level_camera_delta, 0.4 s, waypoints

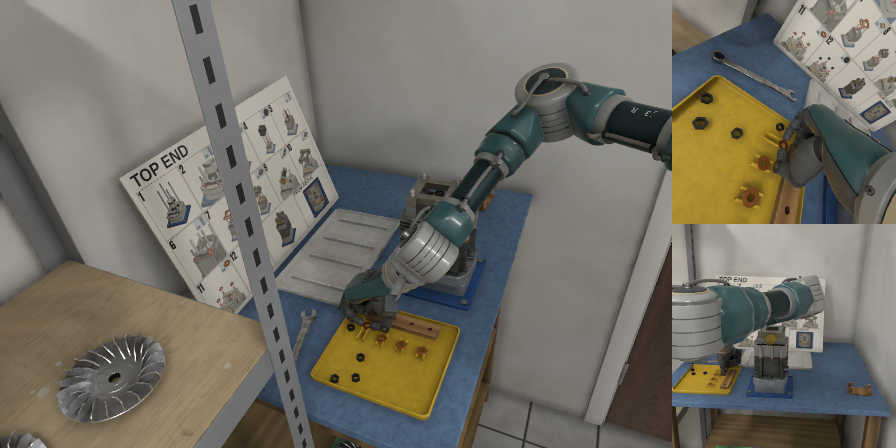R -9 644 600, -1 100 1, -87 -1 49, 5, tips 17 32 106, 18 60 108, 7 44 70, -10 40 63, -21 40 57. Base. Camera 1443, -6 57 82, 99 10 0

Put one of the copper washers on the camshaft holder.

R500495500500500500498t500501500i500498499m500500500r500500501l500500500
